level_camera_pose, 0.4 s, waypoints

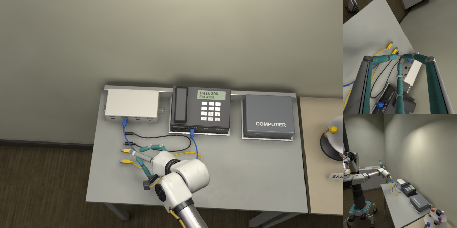R -123 1135 347, -57 70 43, -5 -56 83, 20, tips 0 -16 199, 14 9 199, -15 9 199. Base. Camera 1248, -1 92 40, 100 1 0
R469784337443570543495444583020t500500500i500500500m500500500 B500500500

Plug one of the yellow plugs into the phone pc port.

R472790333440576525467448579021t500499500
